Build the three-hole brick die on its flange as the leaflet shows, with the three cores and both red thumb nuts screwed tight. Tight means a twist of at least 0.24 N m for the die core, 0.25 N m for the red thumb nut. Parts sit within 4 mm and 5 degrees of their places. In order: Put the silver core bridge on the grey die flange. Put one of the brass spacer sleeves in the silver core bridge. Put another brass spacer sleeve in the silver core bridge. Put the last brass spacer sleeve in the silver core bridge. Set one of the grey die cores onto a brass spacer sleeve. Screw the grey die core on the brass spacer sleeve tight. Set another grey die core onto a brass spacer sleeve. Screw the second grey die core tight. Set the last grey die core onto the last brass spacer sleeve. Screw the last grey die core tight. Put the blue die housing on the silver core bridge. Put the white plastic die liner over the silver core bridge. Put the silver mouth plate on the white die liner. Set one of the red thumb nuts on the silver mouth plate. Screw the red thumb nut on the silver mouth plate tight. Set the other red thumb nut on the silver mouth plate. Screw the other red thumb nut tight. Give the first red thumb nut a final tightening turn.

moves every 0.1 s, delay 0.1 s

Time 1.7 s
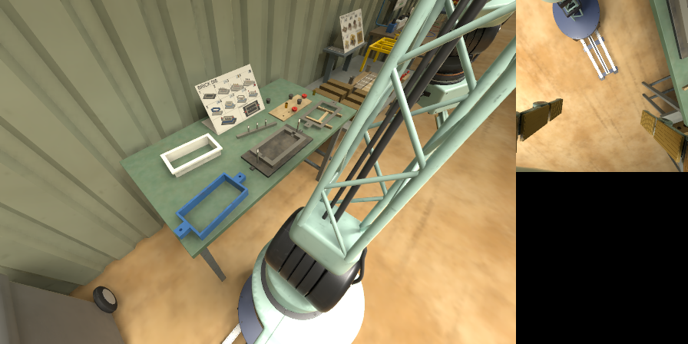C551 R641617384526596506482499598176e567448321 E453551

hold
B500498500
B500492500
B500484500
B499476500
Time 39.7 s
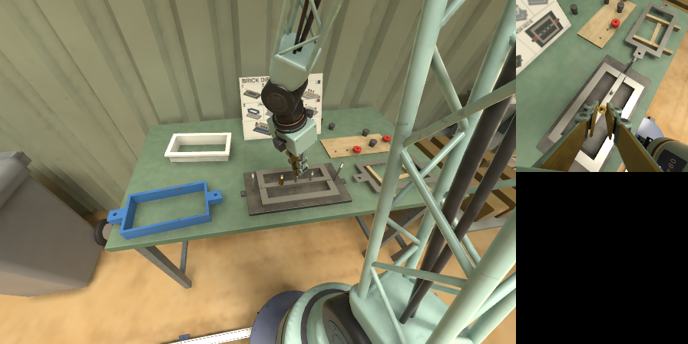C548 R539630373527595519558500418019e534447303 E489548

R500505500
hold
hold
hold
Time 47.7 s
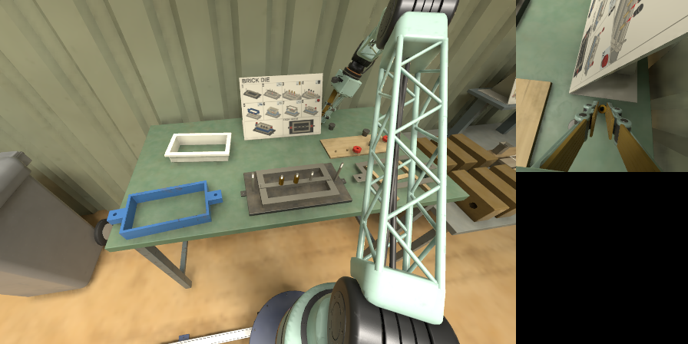C548 R593652490466594495487500599019e591525390 E489548

hold
hold
R501486499500501500500
R502472496500503500500
R506461487500506499500
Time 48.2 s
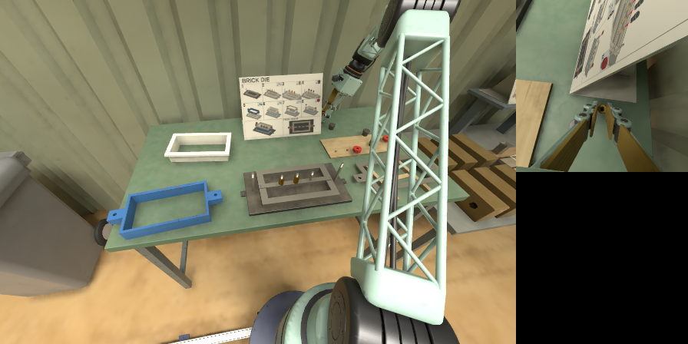C548 R593646490466594496489500599019e591521388 E489548

R511462476500508499500
R517470464500508500500
R521480455499507500500
R522491451498507500500
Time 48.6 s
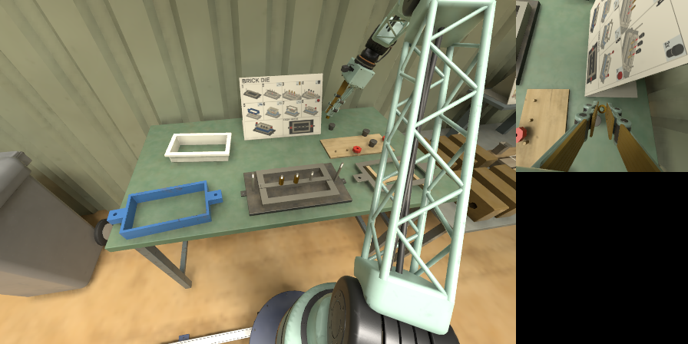C548 R600634476466594502501498600019e593501374 E489548

R522494449498507499500
R522496449498506499500
R520496449498506499500
R514496448497507499500
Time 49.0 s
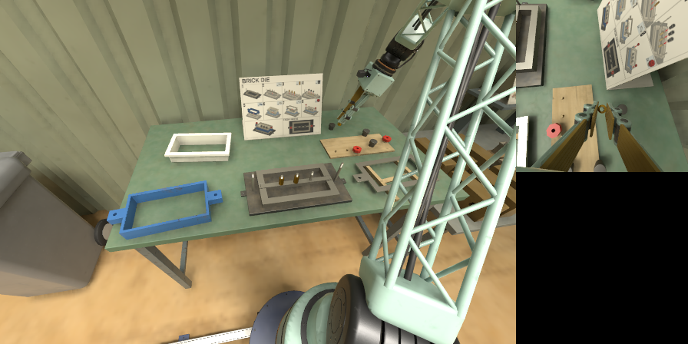C548 R609632454467594507513497599019e597487358 E489548

R504496446497508500500
R489496449498508500500
R475496453498508499500
R462496461497507499500
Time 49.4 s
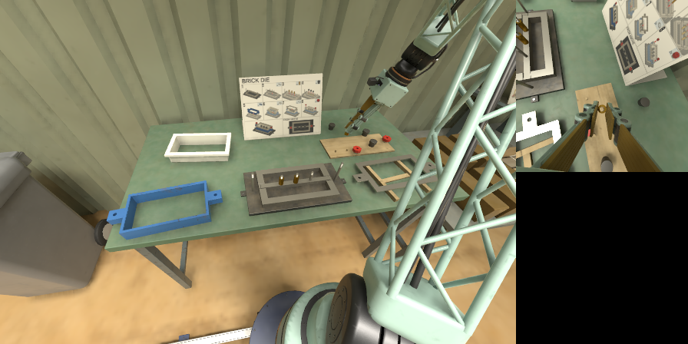C548 R605631432468594511526497597019e594473343 E489548

R456496468497507500500
R452496472497506501500
R451496472498506501500
R453496470499506502500
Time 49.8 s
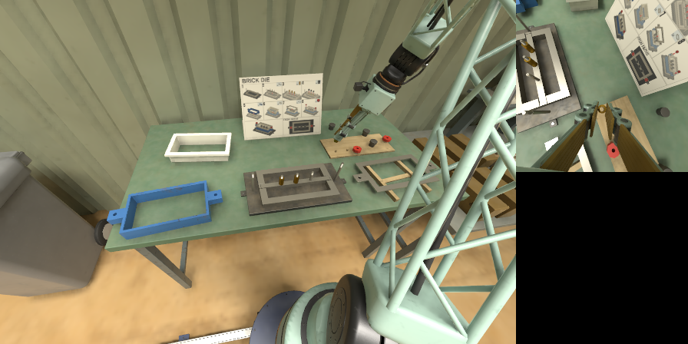C548 R586629419470595513536498593019e582463333 E489548

R455496466499506502500
R461495462499506502500
R464495458499505502500
R470496454499505502500
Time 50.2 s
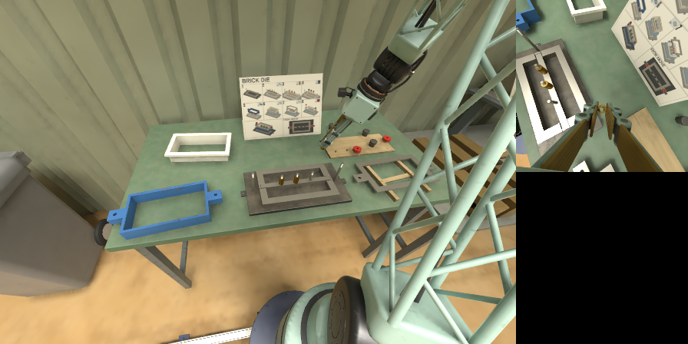C548 R569627403471594517545498589019e572454320 E489548

R474496451499504502500
R478496450499504502500
R481496451498503502500
R485500460498503501500
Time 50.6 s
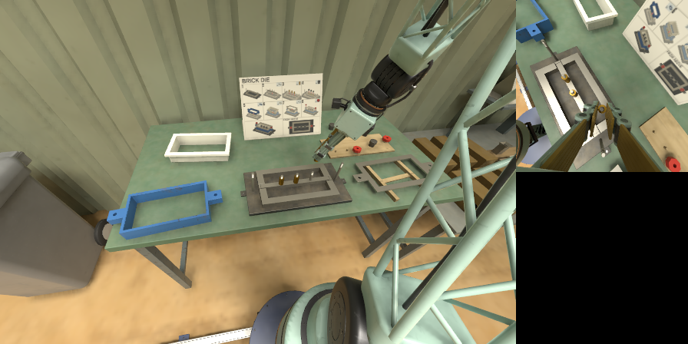C548 R559626382471594520552498586019e566447304 E489548

R489504472
R494505486497500501500
R498502496
hold
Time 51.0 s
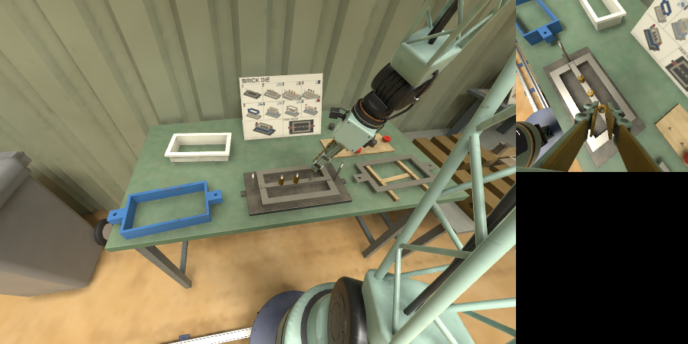C548 R556627374471594519553499585019e564446301 E489548

hold
hold
R500502501
R500504500
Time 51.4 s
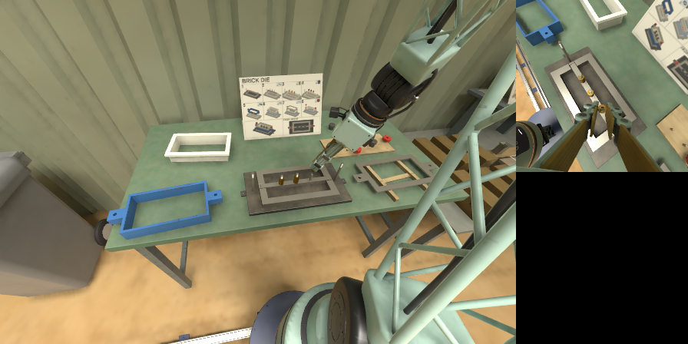C548 R556627375471594518553500585019e565446302 E489548

R500506500
R500505500
R500505500
R500505500
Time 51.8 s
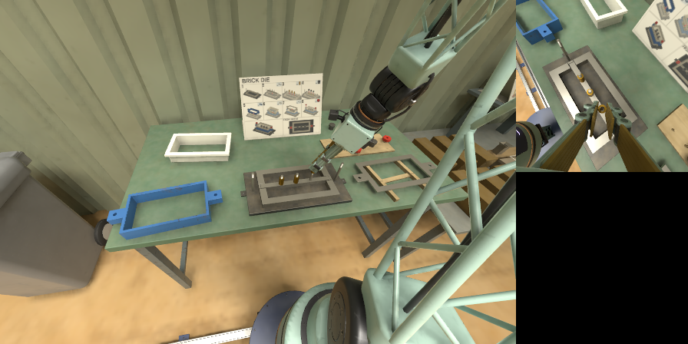C548 R556630375471594518553500585019e565447304 E489548

R500506500
R500505500
R500503500
hold
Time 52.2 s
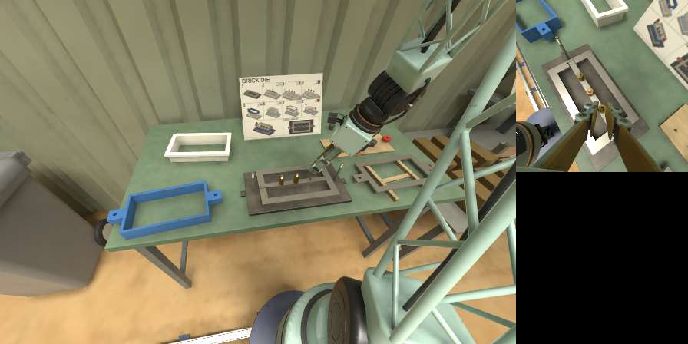C548 R556632375471594518553500585019e566448306 E489548

hold
hold
R500507500
R500515500500500501500
R500519501
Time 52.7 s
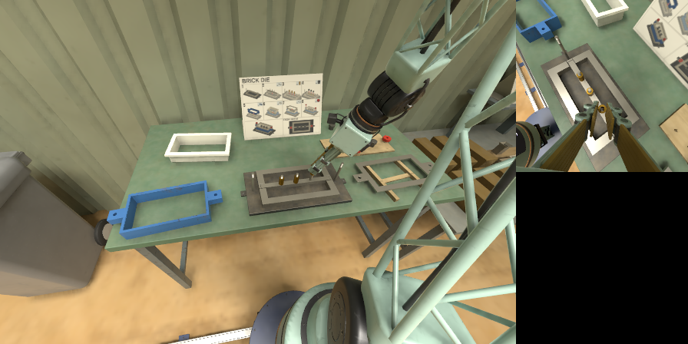C548 R556634375471594518553500585019e567449310 E489548

R500519500
R501516500
R501511499
R500505499
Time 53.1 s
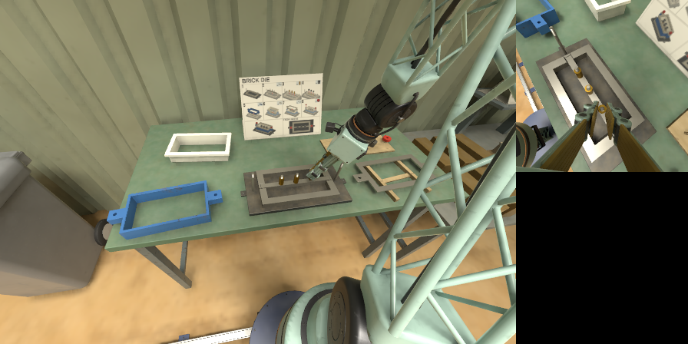C548 R556641375470594518553501585019e570453317 E489548

R500502499
hold
hold
R500500500500500500517
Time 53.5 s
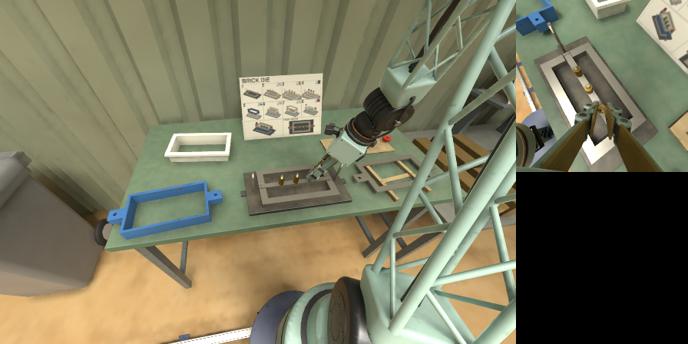C548 R556642375470594518553500585019e570453318 E489548

hold
hold
R500497500
R500487500
R501475500500500500528
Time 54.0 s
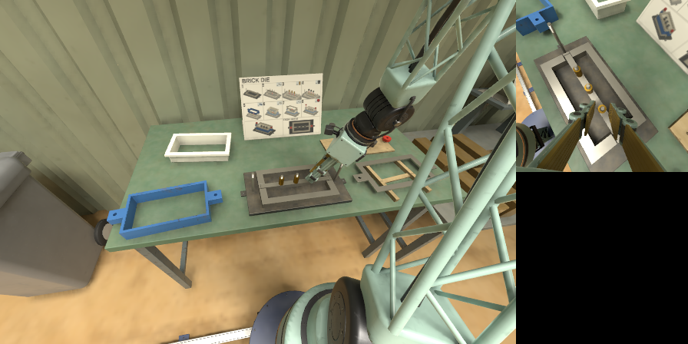C548 R556641375470594518553500585036e569452315 E489548

R503465502500500499500
R508462507501500497500
R521468515502500493500
R533478523503501489500
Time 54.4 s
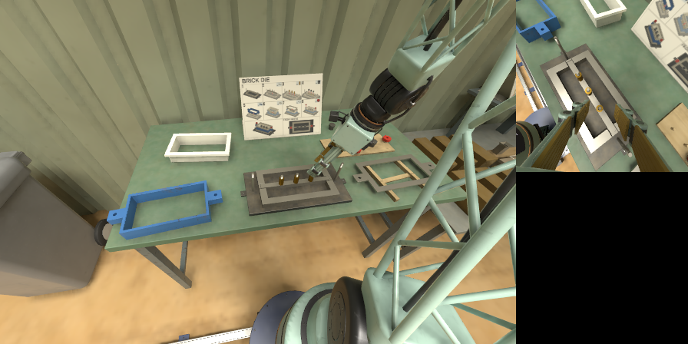C548 R559626377473594520553497585064e564445300 E489548

R541490531504501486500
R543499533505501484500
R545504534505500484500
R544505533504499485500
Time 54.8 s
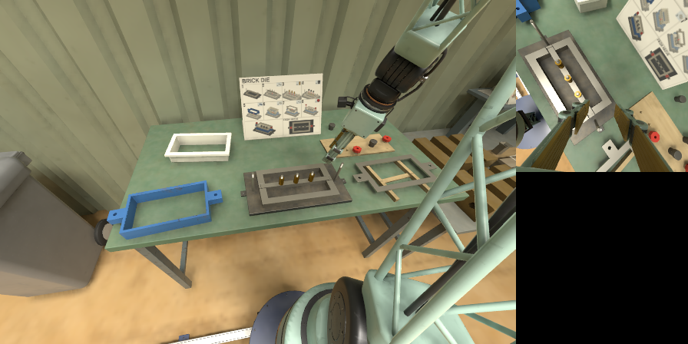C548 R576623389491596525552483584064e565446302 E489548

R545505533504498486500
R544505533504496487500
R545505533503494489500
R545506532502493490500
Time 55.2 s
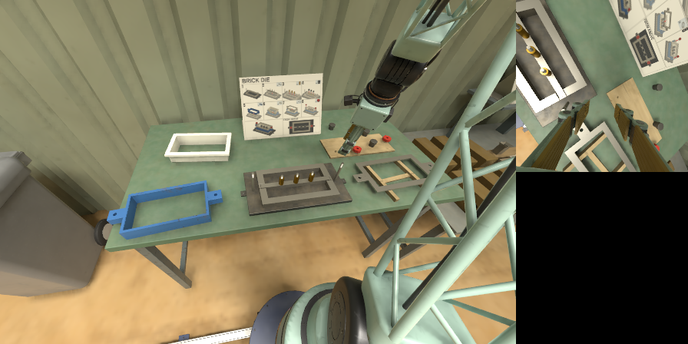C548 R594624403505596529543472586064e570450312 E489548

R546506533500492492500
R546505533498491494500
R547505532496490496500
R546506531494490498500
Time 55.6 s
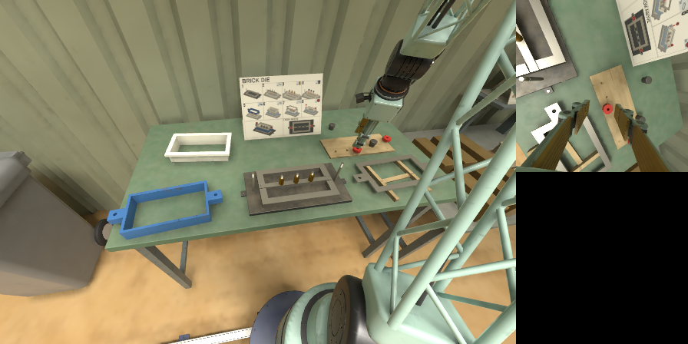C548 R613626417509596527529471591064e579457323 E489548

R545506531492490500500
R544506531491489501500
R542508529490489502500
R538512526490489503500
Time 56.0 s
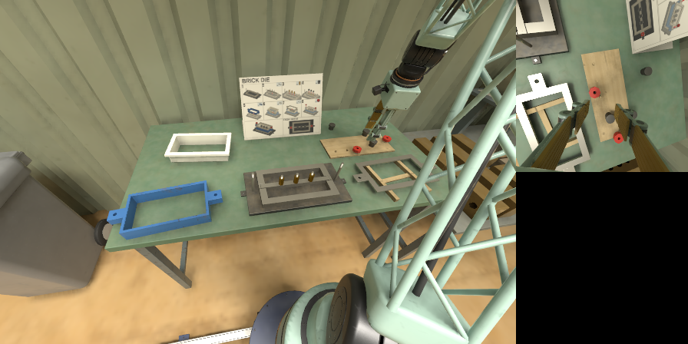C548 R632628430503599515514485598064e593470339 E489548

R531520522492490502500
R523525516494491500500
R514526510496492498500
R507525506498493497500
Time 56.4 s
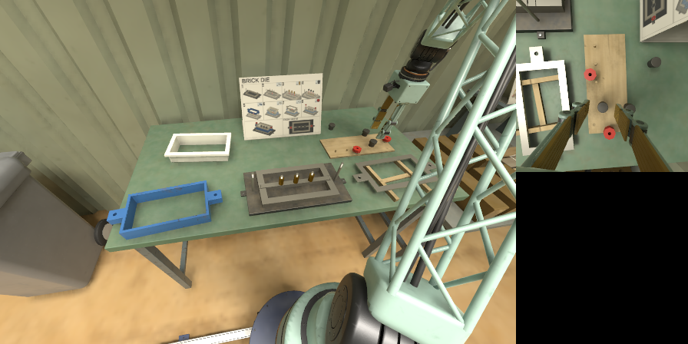C548 R644636438498600501499499600064e603484353 E489548

R502514502
R500505500501499498500
hold
hold
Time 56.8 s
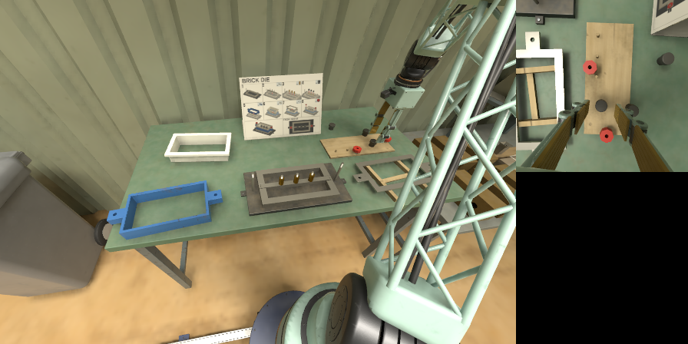C548 R645642439500600500494500600064e603486355 E489548

hold
hold
R500510500
R501520500
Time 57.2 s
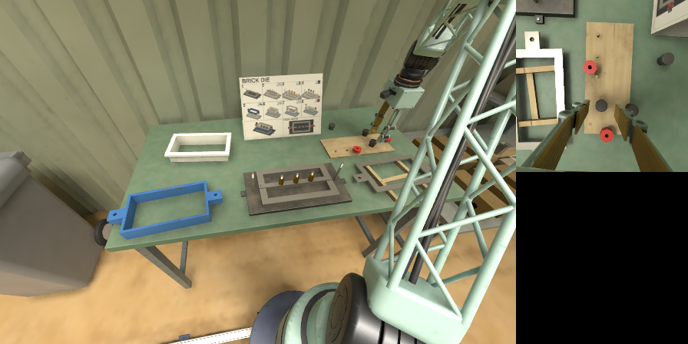C548 R645642439500600500495500600064e603486355 E489548

R501523500
R500517499
R500509500
R500504500
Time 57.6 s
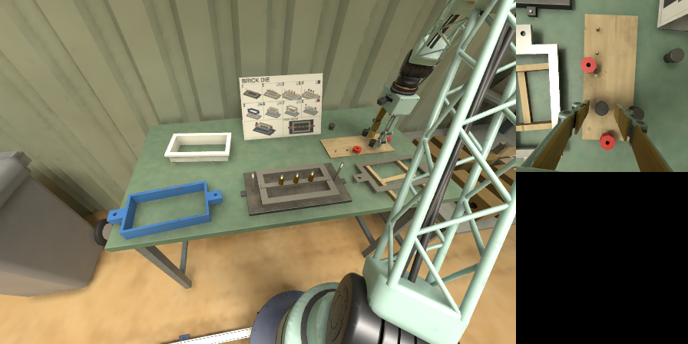C548 R646650439500600500495500600064e605490358 E489548

hold
R500500500500500499460
R500500500500500500460
R500500500500500500460
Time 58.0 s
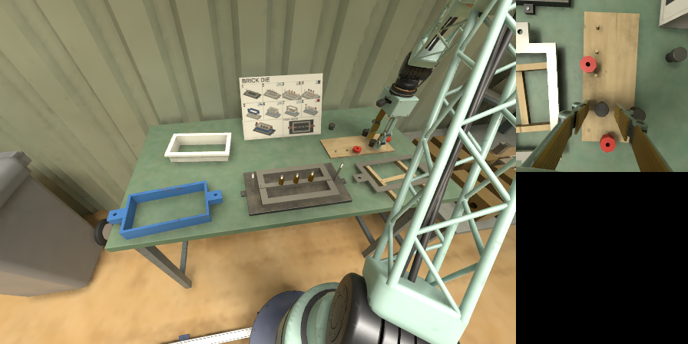C548 R646651439500600500495500600064e604490358 E489548

R500500500500500500462
hold
hold
hold
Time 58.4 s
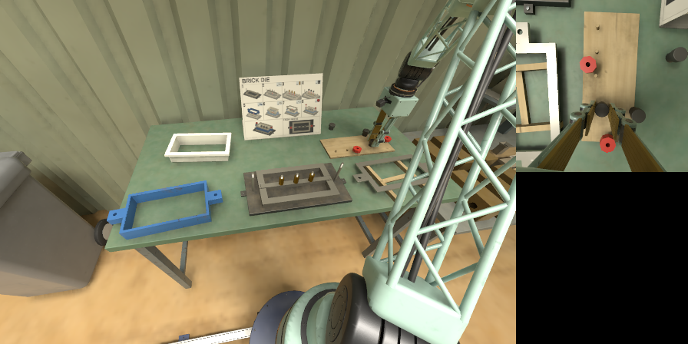C548 R645651439500600500495500600032e604490358 E489548

hold
R500486499500497500500
R497473498500494500500
R488463493500489500500
R477466488499485500500
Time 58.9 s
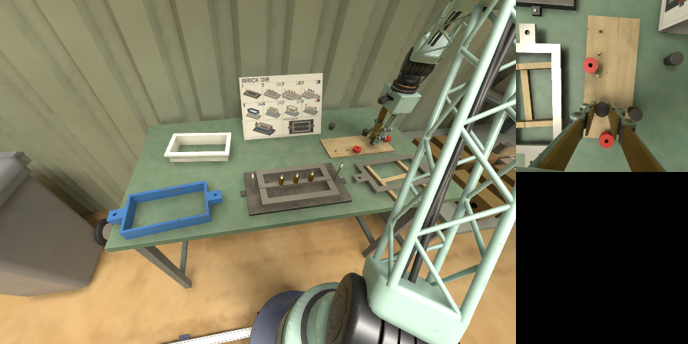C548 R645643438500600501488499599032e601484354 E489548

R466473481499483500500
R458483476499483500500
R454492474499483501500
R453495474498484501500
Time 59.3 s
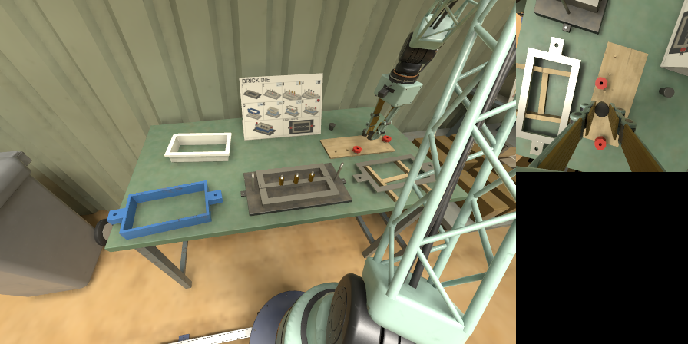C548 R629634430502600502464499593032e590472344 E489548

R453497473498485502500
R453497473498485502500
R453496473498484502500
R452496473498484502500
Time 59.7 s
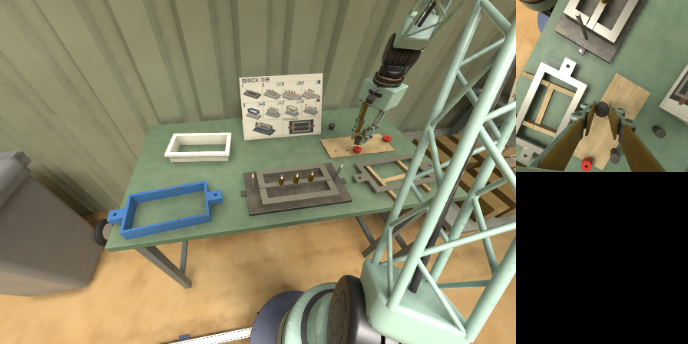C548 R609632419502600502443500582032e579464336 E489548

R452497473498485501500
R453496473499485501500
R453497474499485502500
R452497473498485502500
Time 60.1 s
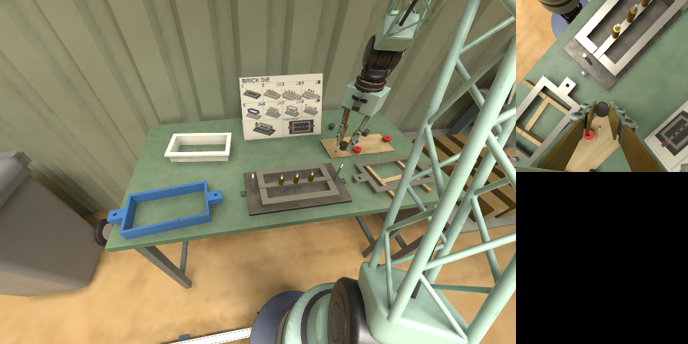C548 R589631407502600502426501567032e568457328 E489548

R452497474498485502500
R453496473498485502500
R453496473498486502500
R452497473499487502500
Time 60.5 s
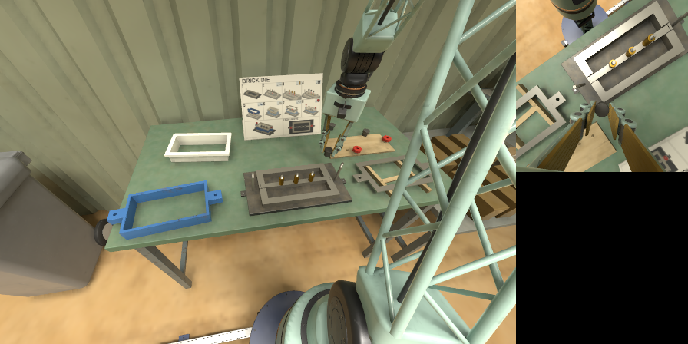C548 R569629396502600501413501549032e557452319 E489548

R452497473499488502500
R453496474499488503500
R453497474498488503500
R453497473498489502500
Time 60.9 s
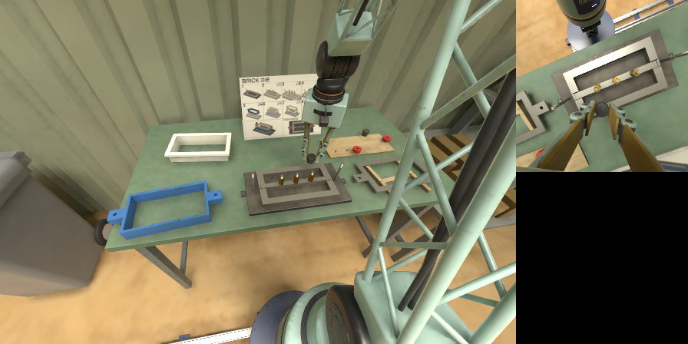C548 R549628384502600502405501532032e548449311 E489548

R453497473498489502500
R455498475498490503500
R463502480498492503500
R474505486498494503500
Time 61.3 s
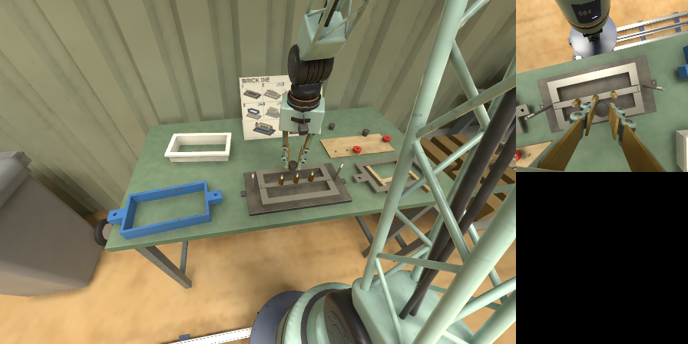C548 R529627373502600502401502517032e540447304 E489548

R487504493
hold
hold
R500500501
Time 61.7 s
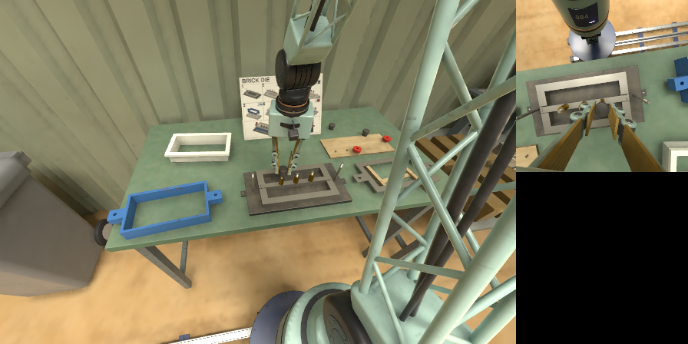C548 R525628371500600500401500513032e539447304 E489548

hold
hold
R500501500
R499503500501500499500
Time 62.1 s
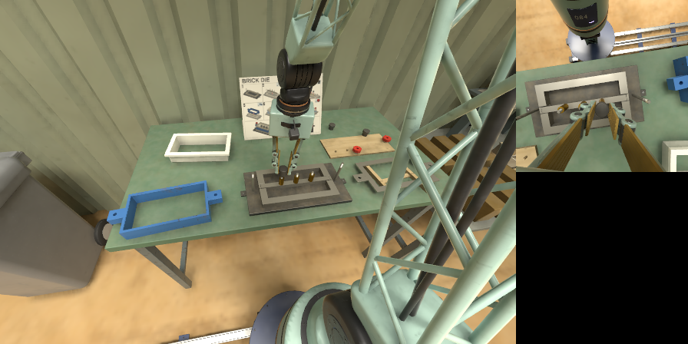C548 R524628371500600500401500513032e539447305 E489548

R499505501
R499505500
R500505500
R500504500
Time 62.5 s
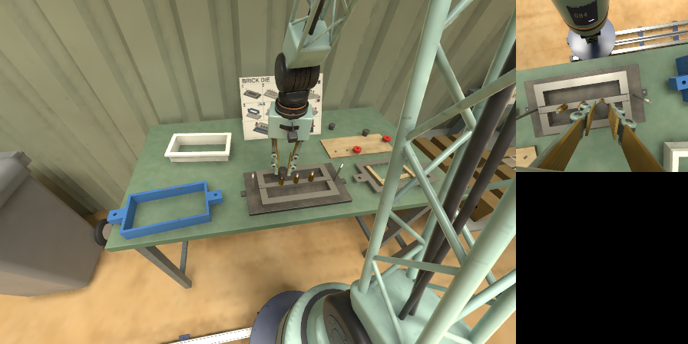C548 R524631371501600501401501513032e538448307 E489548

R500504501
R500504500
R500505500
R500505500
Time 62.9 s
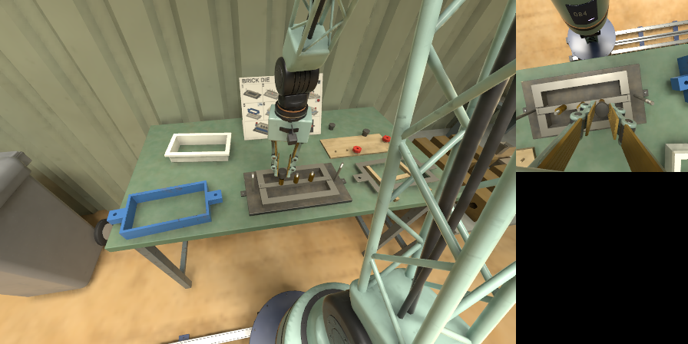C548 R524633371501600501401500513032e538448309 E489548

R500500500
hold
hold
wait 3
R500500501500503500500
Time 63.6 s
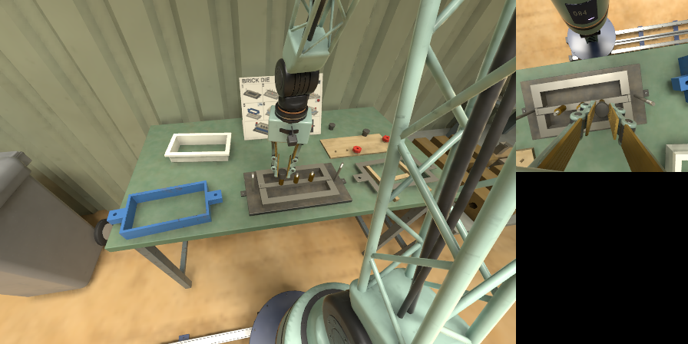C548 R524633371500600501401500513032e538448309 E489548

R500500501500517500500
R500500501500531500500
R500500500501539500500
R500500500501540500500
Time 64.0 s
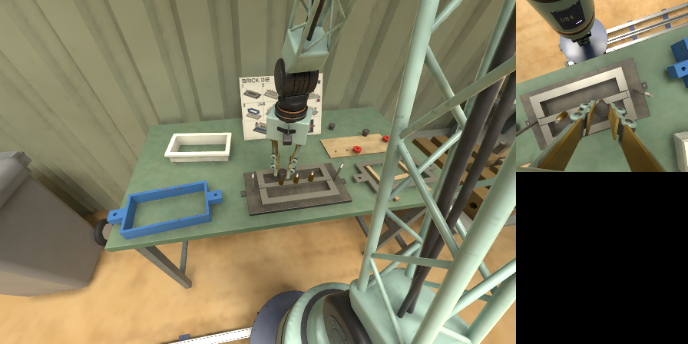C548 R524633371501600500410501543032e538448309 E489548

R500500500500540500500
R500500501500540500500
R500500501500541500500
R500500500500542500500
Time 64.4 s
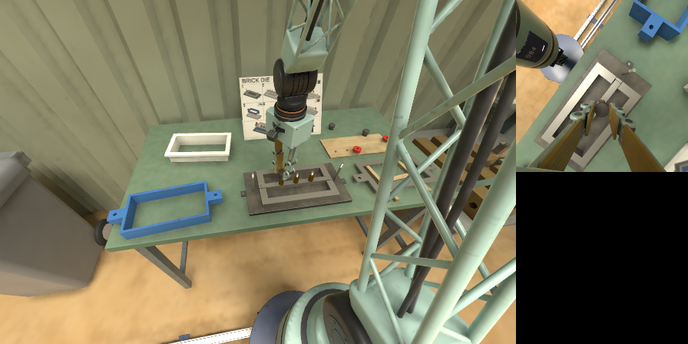C548 R524633371502600500450501587032e537449309 E489548

R500500500501542501500
R500500500501542500500
R500500500500542500500
R500500501500542500500
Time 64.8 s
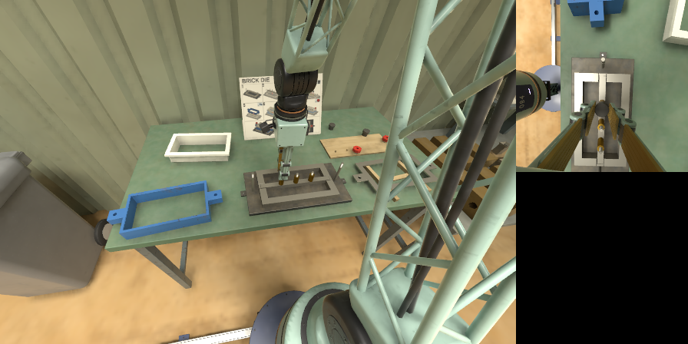C548 R524633371501600500511500599032e537449310 E489548

R500500500500542501500
R500500500500542500500
R500500500500542500500
R500500500500542500500
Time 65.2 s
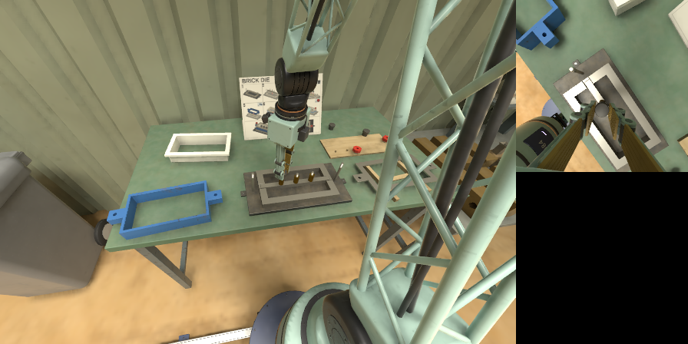C548 R524633371501600499568500573032e538449310 E489548

R500500500500542501500
R500500500500542500500
R500500500500541500500
R500500500500542500500
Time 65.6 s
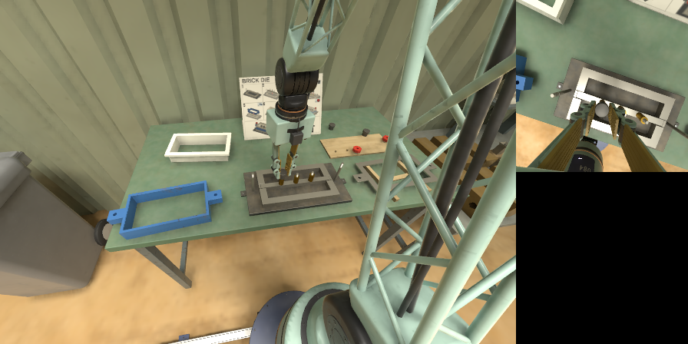C548 R524633371500600499598500520032e538449310 E489548

R500500500500542500500
R500500500500542501500
R500500500500542500500
R500500500500542500500
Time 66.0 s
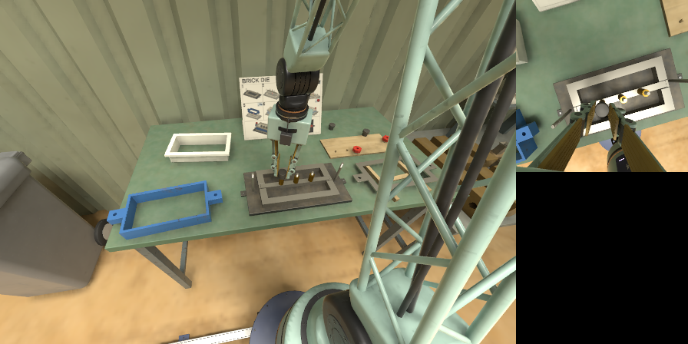C548 R524633371500600499591500458032e538449310 E489548

R500500500500542501500
R500500500500541501500
R499500500500540500500
R499500500500540500500
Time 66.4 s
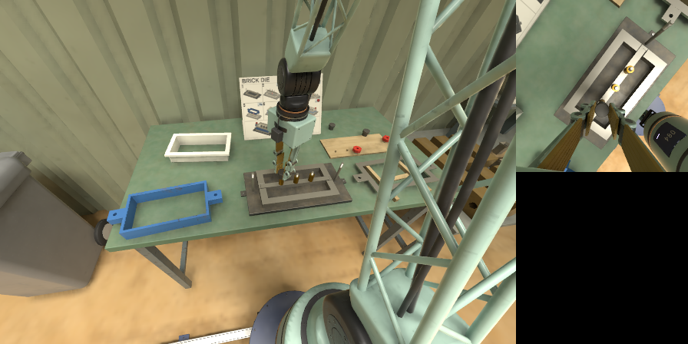C548 R524633371499600500549500413032e538449309 E489548

R500500500500540500500
R500500501500540501500
R500500501500540501500
R500500500501540500500
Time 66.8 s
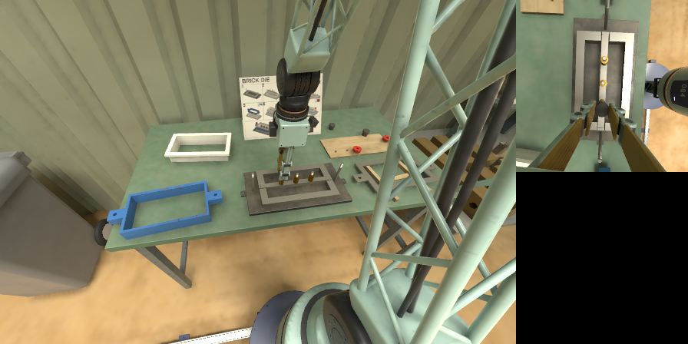C548 R524633371499600500491500400032e538449309 E489548

R500500500501540499500
R500500501500540500500
R499500501500540501500
R500500501501540500500
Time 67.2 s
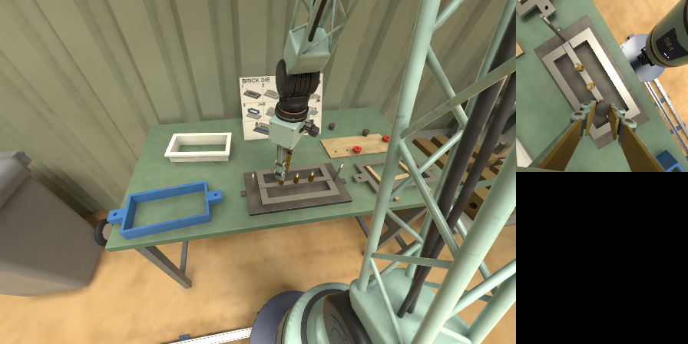C548 R524633371499600500436500423032e538449309 E489548

R500500500501536499500
R500500501500522500500
hold
hold
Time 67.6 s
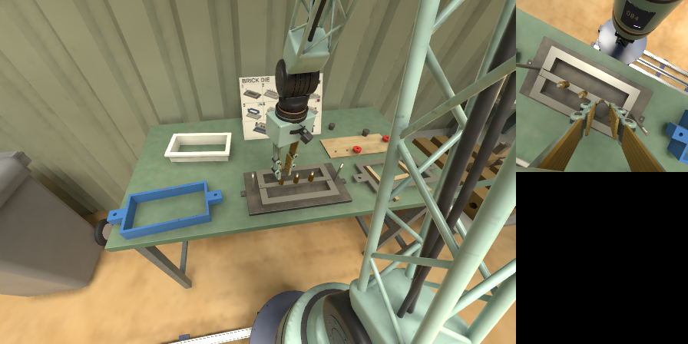C548 R524633371500600500410500455032e538449309 E489548

R500500500501500500514
hold
R500500500500496500500
R500500501500482500500
